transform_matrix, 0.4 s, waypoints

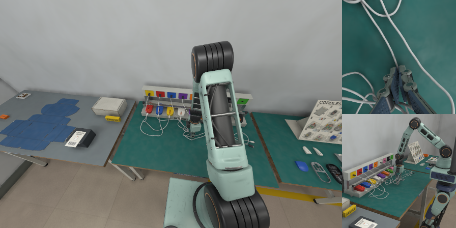R 446 53 26, 1 -4 -100, -97 -25 0, 3. Base. Camera -3 146 770, 64 9 -76, 14 -99 0
matrix: 0.246 -0.969 0.009 0.446 -0.968 -0.247 -0.045 0.053 0.045 0.003 -0.999 0.026; gripper: 0.003
base: 0.000 0.000 0.000

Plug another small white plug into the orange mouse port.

gripper: 0.016
